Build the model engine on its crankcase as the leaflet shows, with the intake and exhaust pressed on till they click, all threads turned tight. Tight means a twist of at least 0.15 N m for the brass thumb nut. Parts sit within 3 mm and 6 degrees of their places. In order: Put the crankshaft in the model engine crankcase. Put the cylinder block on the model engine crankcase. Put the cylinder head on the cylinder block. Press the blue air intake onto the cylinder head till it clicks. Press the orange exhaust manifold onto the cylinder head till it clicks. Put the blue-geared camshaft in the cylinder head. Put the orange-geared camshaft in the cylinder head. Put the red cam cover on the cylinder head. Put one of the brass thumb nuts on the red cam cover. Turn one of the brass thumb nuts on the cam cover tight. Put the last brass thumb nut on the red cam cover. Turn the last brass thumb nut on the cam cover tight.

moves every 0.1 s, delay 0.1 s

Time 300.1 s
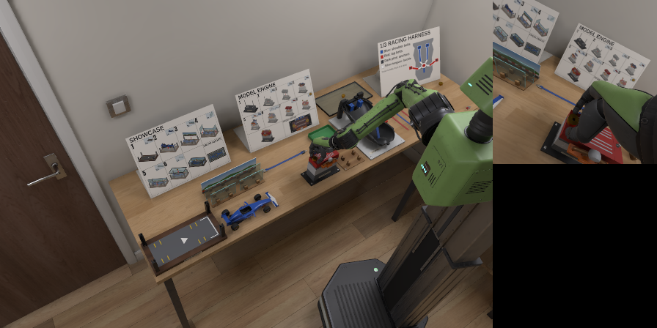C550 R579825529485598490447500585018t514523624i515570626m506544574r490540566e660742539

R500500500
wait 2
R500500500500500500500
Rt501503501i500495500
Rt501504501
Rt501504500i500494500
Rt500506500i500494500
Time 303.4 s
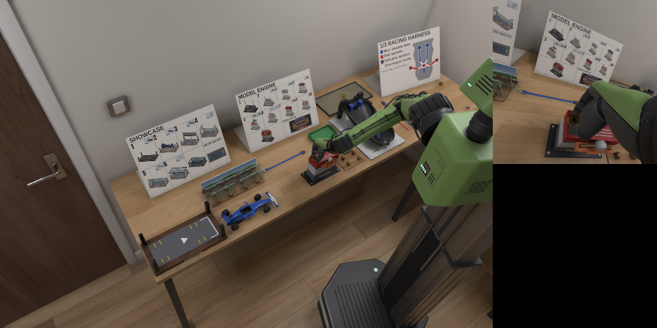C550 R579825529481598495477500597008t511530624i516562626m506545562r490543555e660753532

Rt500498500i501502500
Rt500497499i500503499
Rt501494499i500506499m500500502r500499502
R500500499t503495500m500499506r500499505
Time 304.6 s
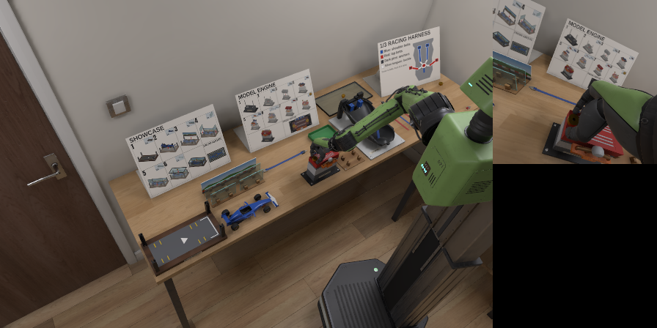C550 R579825529483598492457500590019t514524624i515570626m507544572r490540566e660746537

R500500500500495500500m500499501
hold
R500500500500500500500
hold
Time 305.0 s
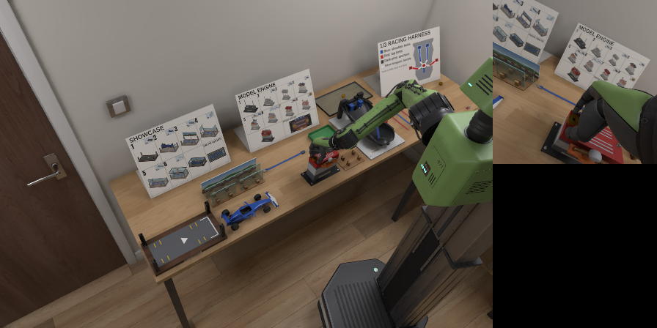C550 R579825529485598491448500585018t514524624i515570626m507543574r490540566e660742539

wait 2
Rt501504500i500495500
Rt501505500i500494500
Rt500505500i500494500
Rt500504500i500494500
Rt500499500i501494500
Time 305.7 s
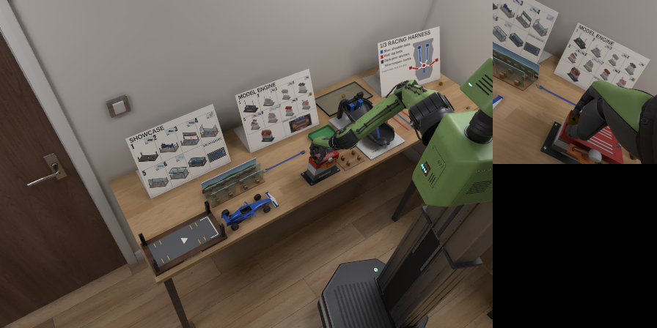C550 R579825529485598491448500585011t515528624i515565626m507543574r490540566e660742539

Rt501513496i502486495m500500499r500500499
Rt503527490i505474488m500500497r500500497
Rt504537483i507465481
R500499499m500500497r500500497
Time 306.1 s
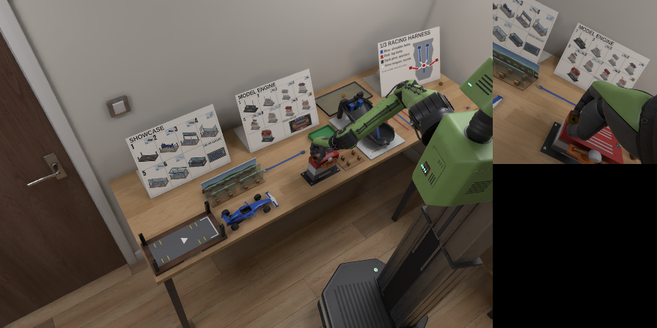C550 R579825529485598491448500585009t515529624i515562625m507543573r490540564e660743539

R500499499500504501500m500500497r500500497
R500499499499509501500m500500497
R500499499500511501500m500500497r500500497
R500499499500511500500
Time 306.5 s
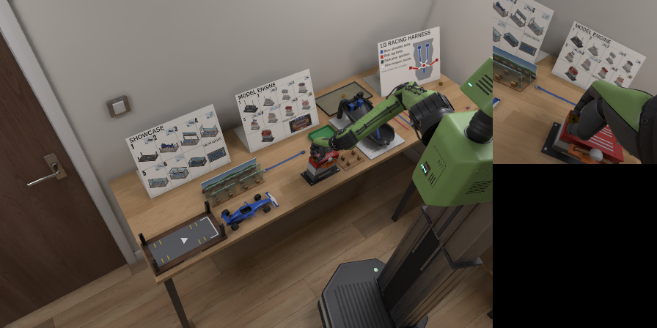C550 R579825529484598491452500587008t515530624i516561625m507544570r490540561e660745537

R501499499500511500500t506536483m500500497r500501497
R501499499500510500500
R501499499500507500500t508535484m500500497
R501499500t509535484r500501499
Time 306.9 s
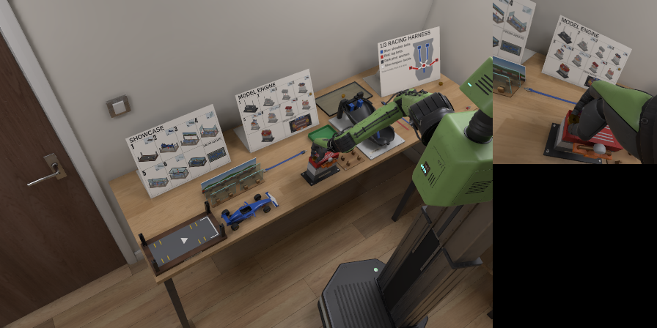C550 R579825529482598494468500595007t511531624i516562625m507544566r490541557e660750534

hold
Rt510535484m500501498r499501499
Rt508527490i504473488m500501499r500501499
Rt503510497i501490497r501500500
Rt500499500i500501500m500499501r501499501
Rt499498500i499502500r500499501
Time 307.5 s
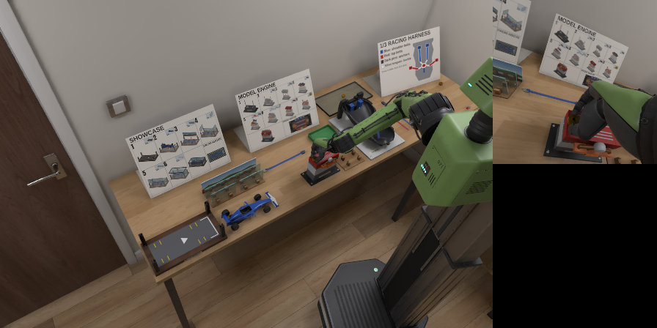C550 R579825529482598494471500596009t512530624i517562626m507545563r491543556e660751533

Rt500497500i500503500
Rt500497500i500503500
Rt502495500i499506500m500500505r500499504
Rt503497501i499504500m500500506r500499505
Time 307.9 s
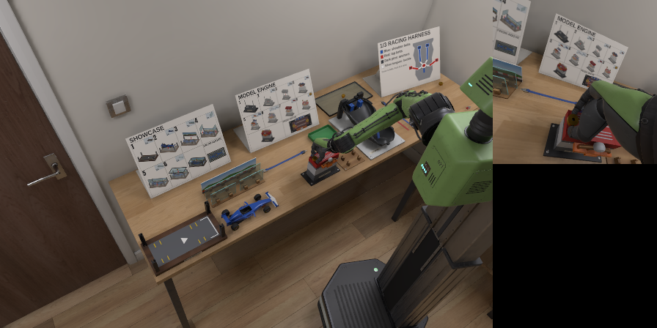C550 R579825529482598494471500596014t511526624i516566626m507544564r490542557e660751533

Rm499500506r500499506
Rt502500500m499500506r500499505
R500500499500499500500r500500504
R500500500500493500500t501500500m500500502
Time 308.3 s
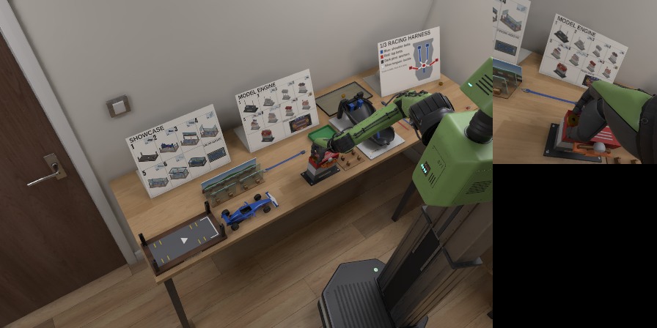C550 R579825529482598494471500596018t514524624i515570626m506543572r490540564e660751533

R500500500500486500500m500500501
R500500500500483499500
R500500500501485499500
R500500500500491499500
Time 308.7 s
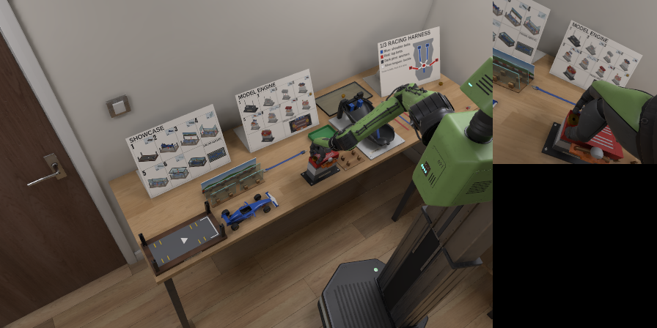C550 R579825529484598491452500588018t515524624i515570626m506543573r490541566e660745537

R500500500500496500500m500501501
hold
hold
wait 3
Rt500505500i499495500
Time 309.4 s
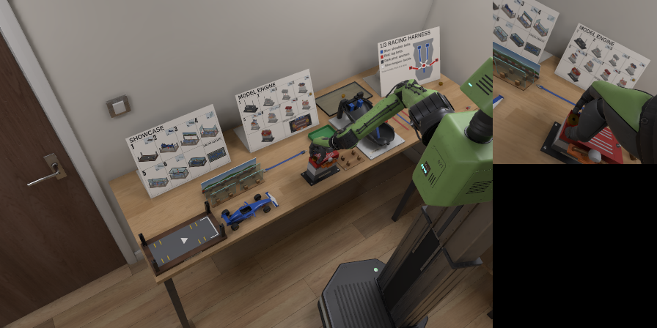C550 R579825529485598491447500585018t515524624i515570626m506544574r490541566e660742539

hold
Rt500505500i500494500
Rt500505500i501494500
Rt500500499i501494500
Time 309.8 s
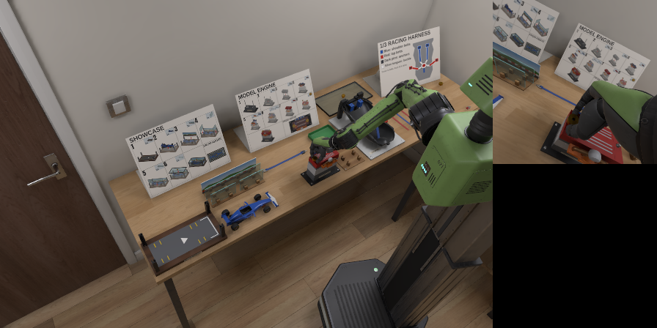C550 R579825529485598491447500585011t515528625i515565626m506544574r490541566e660742539

Rt501507498i501492498m500500499
Rt502521493i503479492m500500497r500500498
Rt504534486i506467484r500500497
R500499499500501500500t504537483i507466481m500500497
R500499499500505501500t504537483i507465481m500500497r500500497
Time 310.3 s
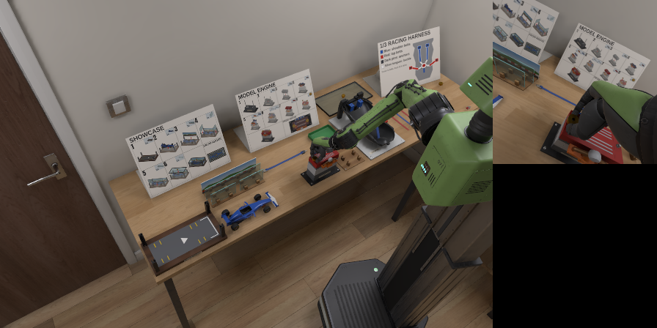C550 R579825529485598491447500585008t515530624i515562625m506544572r490541563e660742539

R500499499499509501500m500500497r500500497
R500499499499511501500i507466482m500500497
R500499499500511500500m500500497r500500497
R500499499500507500500
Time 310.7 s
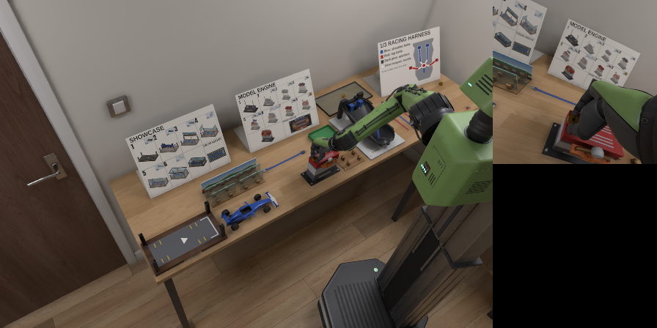C550 R579825529482598492459500591008t513530624i516561625m506544568r490541560e660746537

Rt508537483m500500497r500501497
hold
Rm500500497
R501500499500501500500r499501499
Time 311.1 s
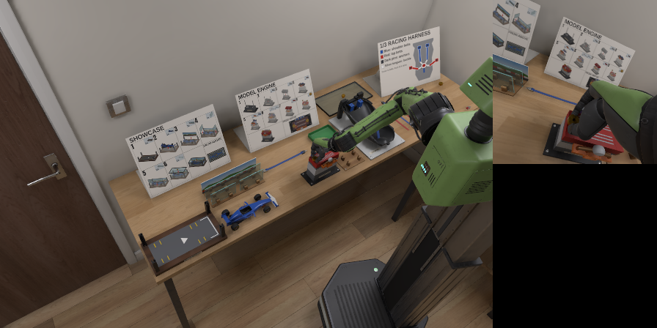C550 R579825529482598493463500593008t512530624i516561625m506544565r490542557e660748535

R501500499500504500500
R502499500500508499500
R502499499500510499500
R502499499500510499500t510537483m500501499r500501499
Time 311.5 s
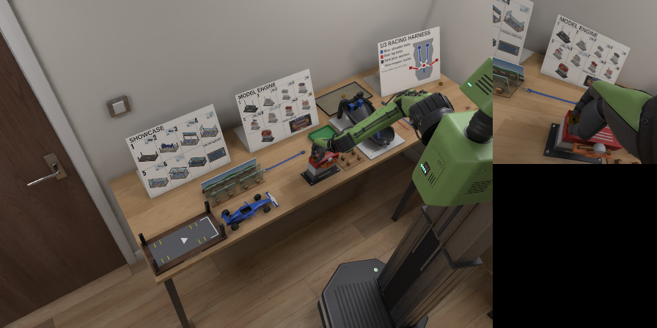C550 R579825529482598494470500595007t512531624i516561625m506544564r489542556e660750534

R502499500500507500500
hold
hold
R503500500500505499500t513537483
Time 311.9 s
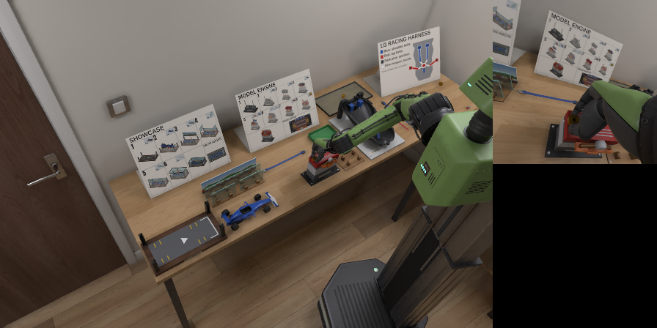C550 R579825529481598495478500597008t511531624i516561625m506545563r489543555e659753531

R503500499500509499500
R503499499500511499500
R503499499500511499500
R503500499500507499500
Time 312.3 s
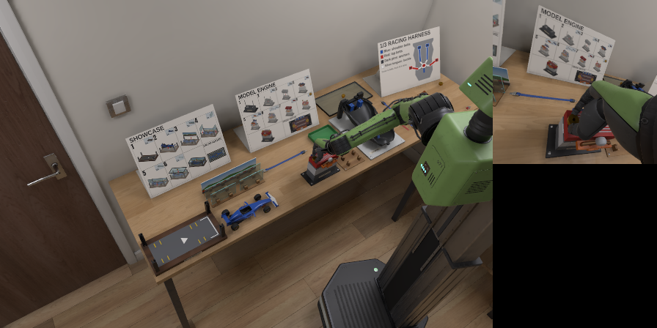C550 R579825529482598498489500599008t512531624i516562625m506545563r489543555e659756529

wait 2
Rt507520494i503481493
Rt500501500i500499500
Rt500499500i499501500
Rt500497500i499502500
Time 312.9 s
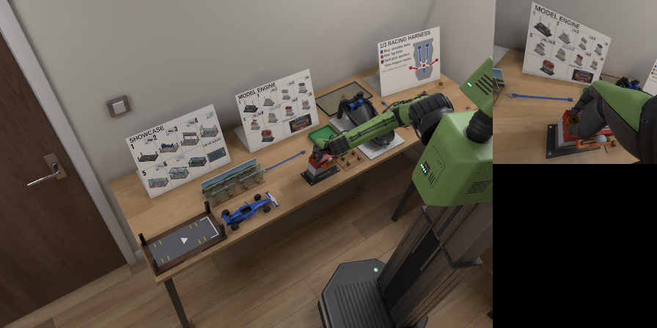C550 R579825529482598498493500600009t512530624i517563626m506545563r489543555e658758528

Rt500496499i499502499
R501500500t501493500i500505499m500499503r500499503
Rt502495500i499505499m500499506r500499505
Rt502498501i499503500r500499505
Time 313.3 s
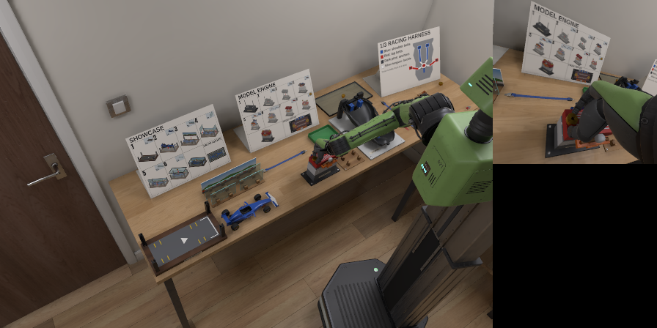C550 R580825529482598499493500600015t512526624i516567625m506545563r489543556e658758527

R499499500500496500500t502500500m500500506r500499505
R498500500500490500500m500500506r500499505
R498500501500481500500r501499504
R499500501500474501500r501499503
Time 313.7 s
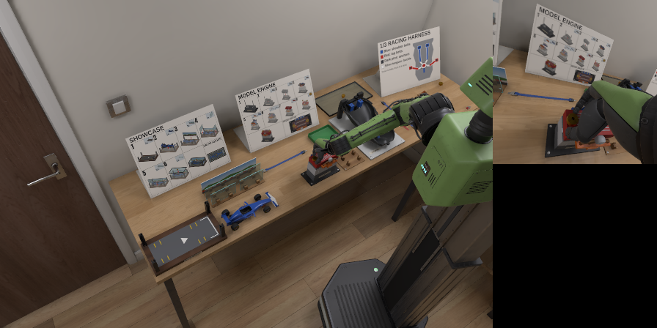C550 R579825529482598497486500599018t514524624i515570625m507544571r489541563e659756529

R500500500500473501500
R500500500500478500500m500500501
R499500500500487499500
R499500500500495500500
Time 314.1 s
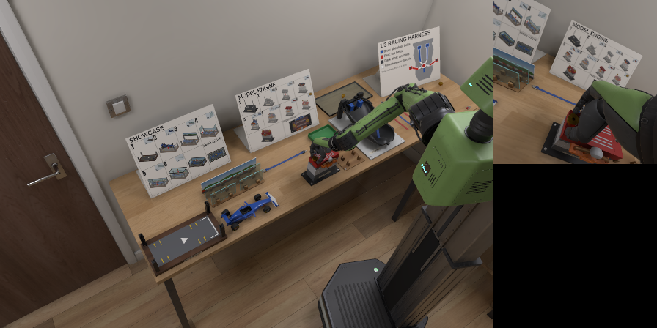C550 R579825529484598491452500588018t515524624i515570625m507544574r490540566e660744538

hold
R501499500500500500500
hold
R500500500
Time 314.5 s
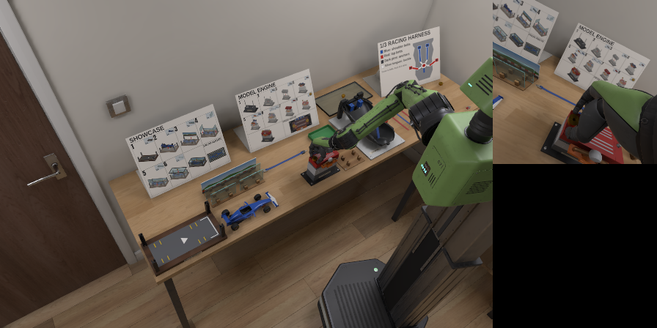C550 R579825529485598491448500585018t515524624i515570625m507544574r490540566e660742539

hold
hold
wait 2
Rt500503500i500496500
Ri500495500
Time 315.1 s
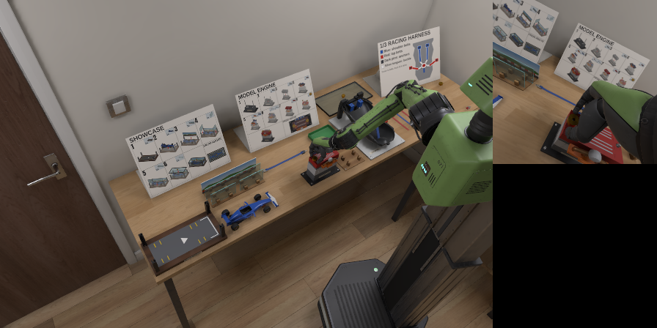C550 R579825529485598491448500585018t515524624i515570625m507544574r490540566e660743539

Rt500503501i500495500
Rt500503501i500495500
Rt500504500i500495500
Rt500505500i500497500
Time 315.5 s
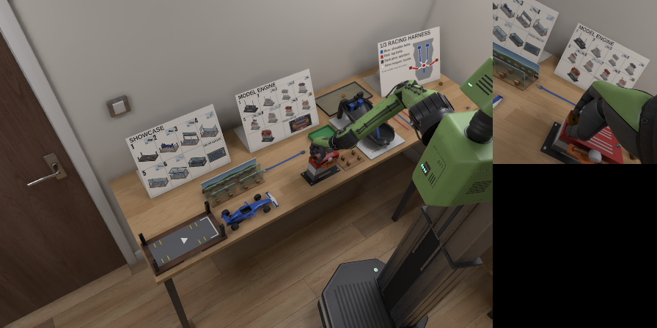C550 R579825529485598491448500585013t515527625i515565626m507544574r490540566e660743539

Rt501507498i501493498
Rt502521493i504479492m500500497r500500498
Rt504533485i507467484r500500497
Rt504536483i507465481m500500497
Rt503533485i506468484m500500497r500500497
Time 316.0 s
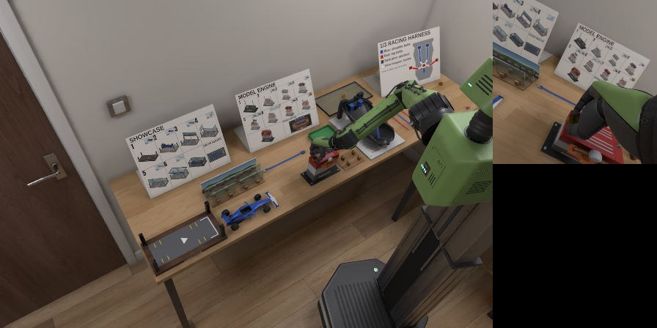C550 R579825529485598491448500585008t515530624i515562625m507544572r490540563e660743539

R501499500499505501500t504534485i507467484m500500497r500500497
R501499500499510501500t504536483i507466482m500500497
R501499500500511500500m500500497r500500497
R502499500500511500500m500500497
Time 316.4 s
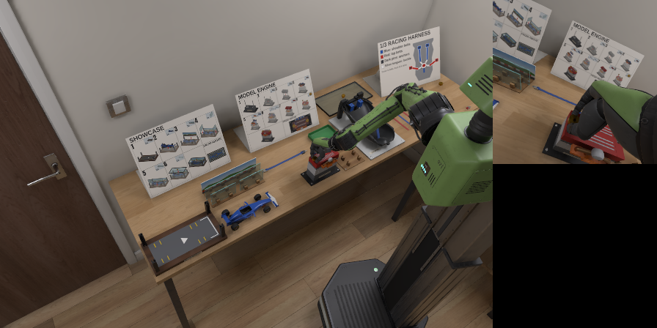C550 R579825529483598491456500590008t514530624i516562625m507544568r490540560e660745537

Rm500500497r500501497
hold
R502500500500501500500t508535483m500500497
Rm500501498r499501499
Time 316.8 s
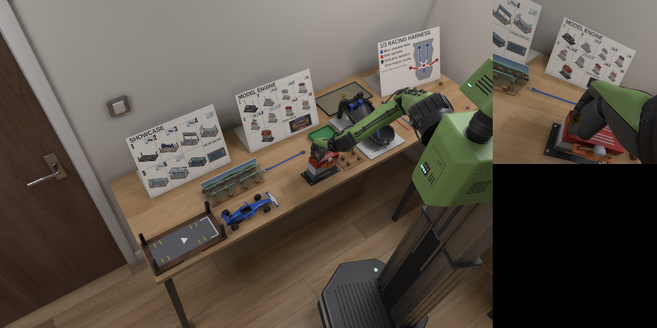C550 R578825528482598493462500593007t512531624i516562625m507544565r490541557e660748535

hold
hold
R503499501500504500500
R504499501500509500500
R504499501500511499500t509535484r500501499
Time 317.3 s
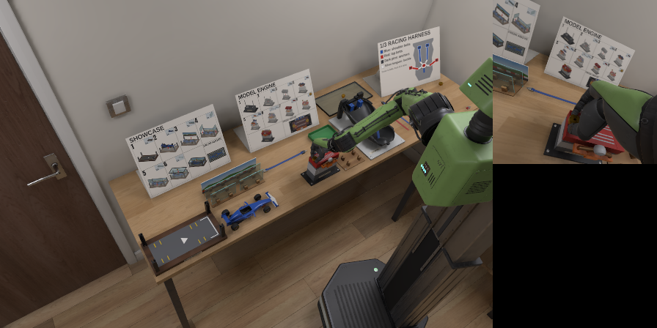C550 R579825528482598493465500594008t513531624i516562625m507545563r489542556e660749535

R503499500500510499500
R502500500500506499500
hold
R503499500
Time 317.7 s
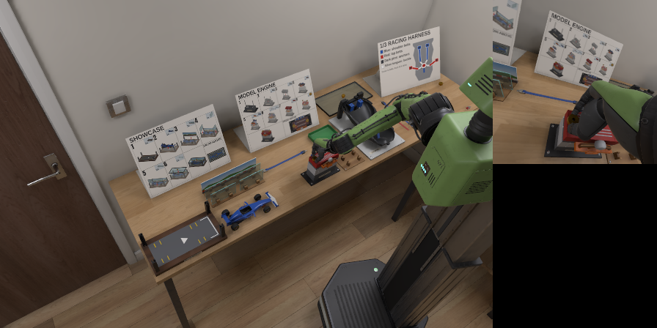C550 R579825529482598496477500597008t513530624i516562625m507545563r489543555e660753532

hold
Rt507528489i504473488
Rt502510497i501491497
Rt500499500i500501500
Rt500498500i499502500
Rt500497500i500503500
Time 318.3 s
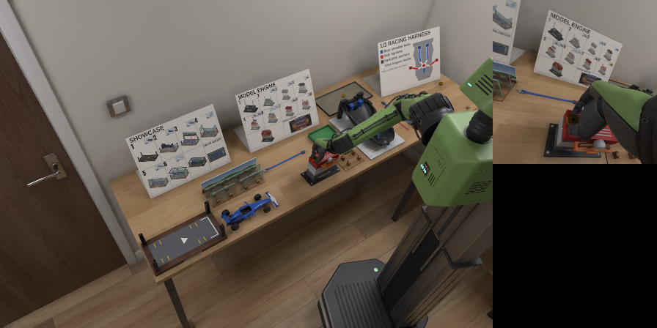C550 R579825529482598496478500597010t513529624i517563625m507545563r489543555e660753532

Rt500496500i500503500
Rt500495500i499505500m500499505r500498504
R499500499t501497500i499503500m500500506r501497506
R499500499500499500500i499502500m499500506r500498508
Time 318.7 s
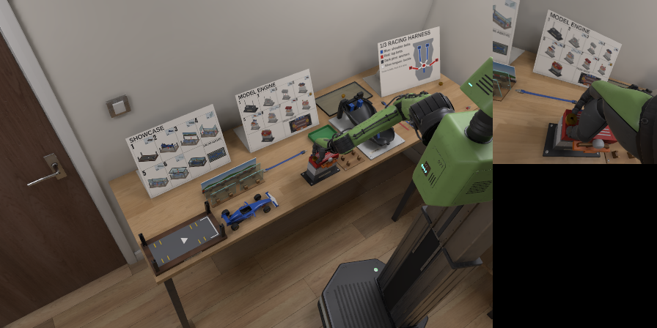C550 R580825529482598496478500598016t513525624i516567625m507545564r489543556e660753532

R498500500500493500500m499500506r500499506
R498500500500487501500t501500501m500499504r500500504
R499500500500486500500m500499504r500500502
R499500500500487500500m500500502
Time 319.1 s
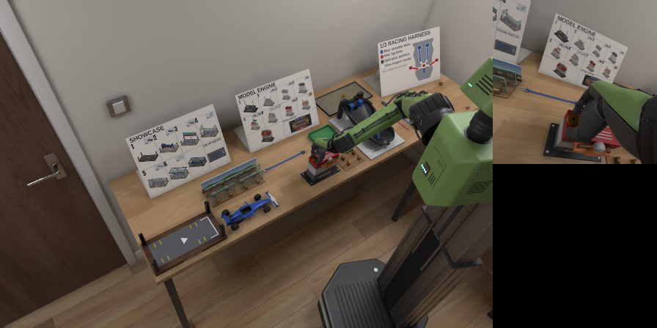C550 R579825529482598494468500595018t514524624i515569625m506544572r490540564e660750534

R499500500500487500500r500500501
R500500500500487499500
R500500500500491499500
hold
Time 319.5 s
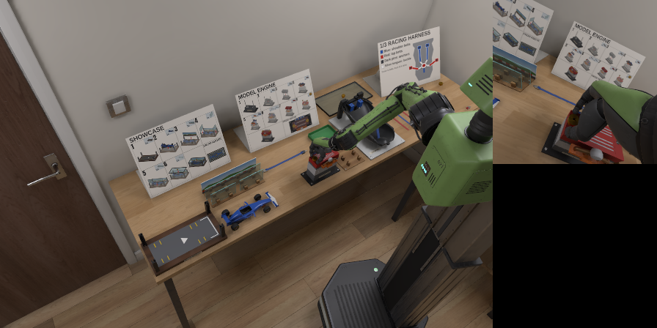C550 R579825529484598491450500587018t515524625i515569625m506544574r490540566e660744538

R500500500500500500500t500500499
hold
hold
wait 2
R500492502500500501500
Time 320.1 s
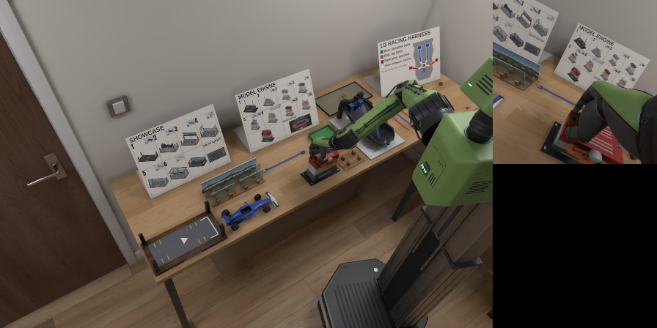C550 R579825529485598491448500585018t515524624i515569625m506544574r490540566e660743539

R498484505501499502500t500500501
R489478509505494501500
R479476514510489500500
R470477520515485497500
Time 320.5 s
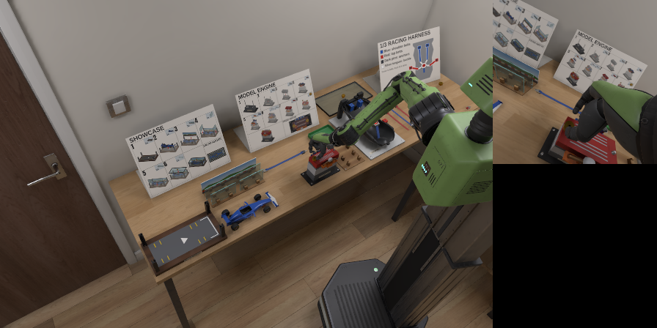C550 R577819531483598493444496583018t515524625i515569625m506544574r490540566e654734544

R465480526519482495500
R463481529520483495500
R465480529520484494500
R468480529520486493500
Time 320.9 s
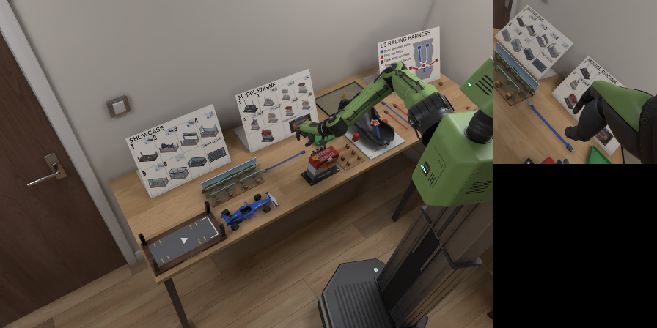C550 R563810542488598515425481564018t515524625i515569625m506544574r490540566e645729547

R469478530520487493500
R470477530520488492500
R472475530520489491500
R475475530519490491500
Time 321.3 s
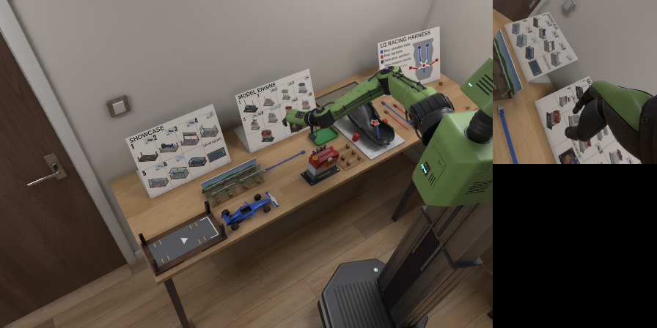C550 R550801556493590542412474540018t515524625i515569625m506544574r490540566e640732545

R477473530519490491500
R479472529518491490500
R483474526516493491500
R490484516510496494500
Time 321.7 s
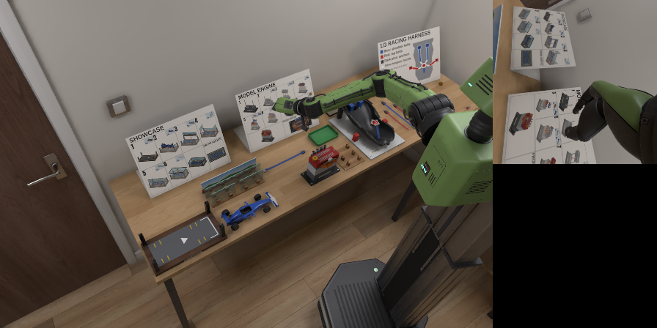C550 R540790570497576565404479520018t515524625i515569625m506544574r490540566e635734544

R497493506
hold
hold
hold
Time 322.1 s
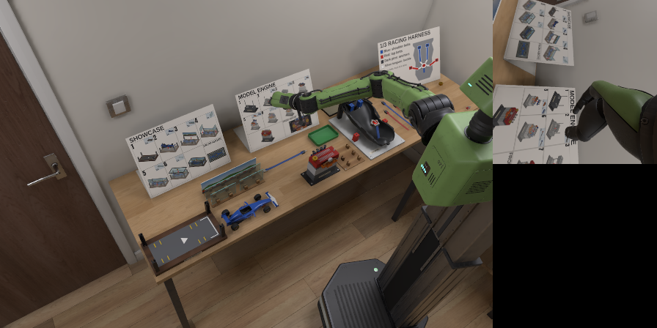C550 R538786575499570572403483515018t515524625i515569625m506544574r490540566e633735544

B497500495
B491500485
R501499500 B485500474
R504498501 B479501464
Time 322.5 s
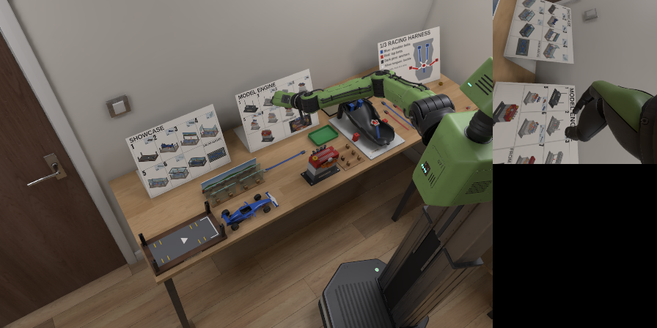C550 R541786577500570572403483517018t515524625i515569625m506544574r490540566e637734545

B473501454
R503499501 B468501447
R502499500 B464502440
B460502431
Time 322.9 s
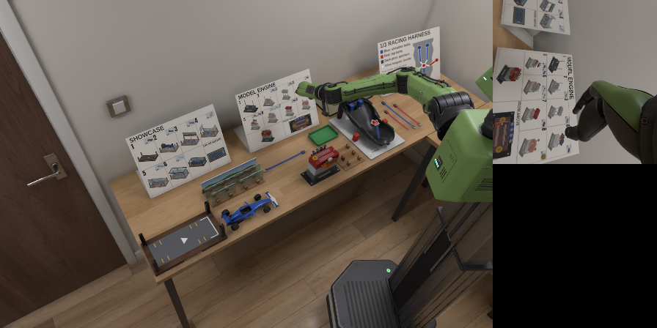C550 R574786594509570571406482529018t515524625i515569625m506544574r490540566e664734549

B458503427
R502498499 B456503424
B454503423
R500498499 B453503421
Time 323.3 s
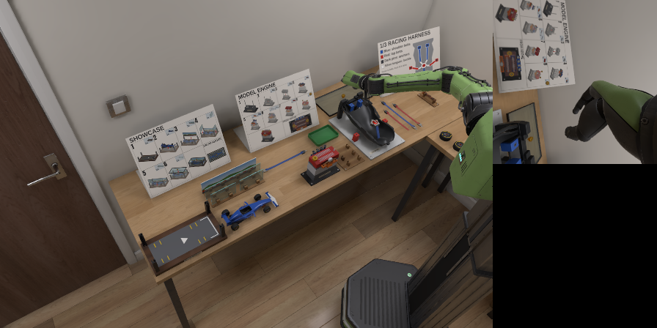C550 R632786611525570567415482549018t515524625i515569625m506544574r490540566e709734547

B454504421
B456503424
B458503429
R498499499 B461503434
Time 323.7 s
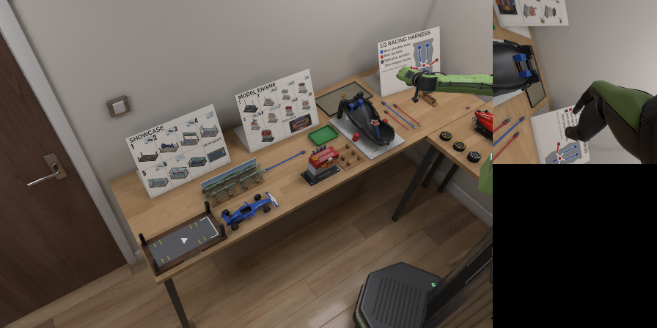C550 R697786615540570560429482568018t515524625i515569625m506544574r490540566e757733535

B464503440
B469502449
R498500500 B474502457
R497500501 B480501466
